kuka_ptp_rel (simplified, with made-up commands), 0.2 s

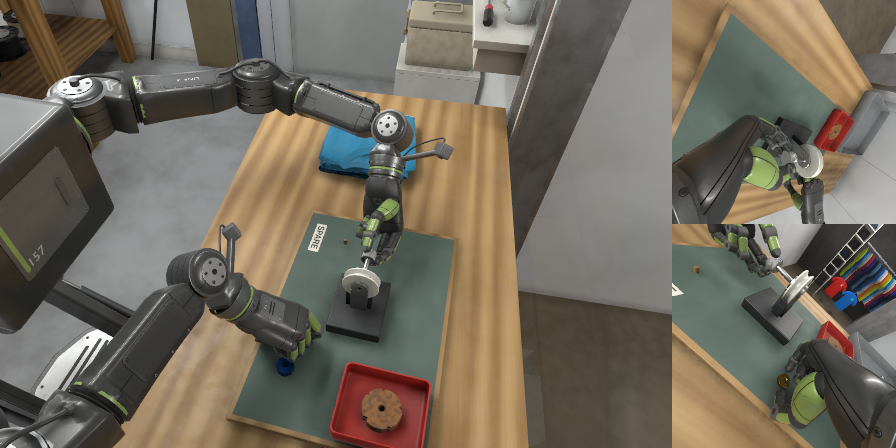R joints 90 27 -93 110 -127 77 -102, 493 -24 9, 0 1 -100, 98 18 1, 16, tips 17 25 107, 17 69 108, 6 43 74, -10 40 66, -22 39 60. L joints 86 38 -84 57 136 -74 79, 594 128 95, -22 -97 -6, -34 2 94, 15, tips 15 -33 124, 24 -62 125, 6 -62 125, -10 -43 56, -22 -42 51. Torso joints 240. Base. Camera 664 -398 742, -16 65 -74, 97 25 1

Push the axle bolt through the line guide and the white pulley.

R: GRIP(16.4)
L: PTP_REL {A1 -0.10, A2 -0.33, A3 0.05, A4 0.38, A5 -0.21, A6 0.56, A7 0.47}
L: GRIP(0.1)
